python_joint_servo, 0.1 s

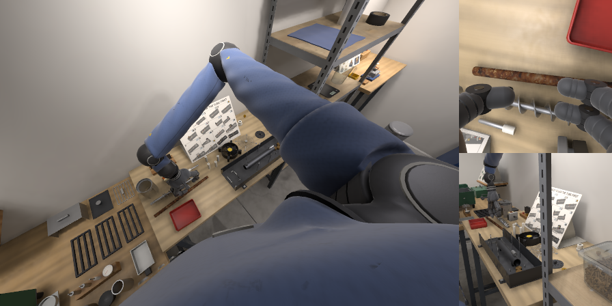R joints 87 5 -123 110 -71 -15 88, 535 33 906, 5 -18 -98, -30 94 -19, 45, tips 0 -35 159, 15 33 160, -15 33 160. Torso joints 921. Base. Head -24 55. Camera 124 -32 1726, 52 -23 -82, -41 -91 0
arm.servo_j([1.513, 0.080, -2.141, 1.926, -1.244, -0.255, 1.542])
arm.gripper.move(0.045)
arm.move_thumb(0.000, -0.035, 0.159)
arm.move_index(0.015, 0.033, 0.160)
arm.move_middle(-0.015, 0.033, 0.160)
torso.move(0.921)
base.move(0.000, 0.000, 0.000)
head.move(-0.417, 0.957)

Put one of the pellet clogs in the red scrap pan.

arm.gripper.move(0.055)
arm.move_thumb(0.000, -0.044, 0.168)
arm.move_index(0.015, 0.042, 0.168)
arm.move_middle(-0.015, 0.042, 0.169)
